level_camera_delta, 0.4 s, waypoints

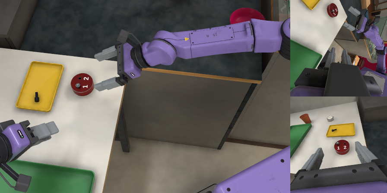R -148 828 516, -89 45 -6, -6 2 100, 94. L -236 710 282, 48 69 54, 71 -67 23, 21. Camera 920, -2 89 46, 100 2 0

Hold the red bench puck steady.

R478511504503503498500 L497517536512553535500
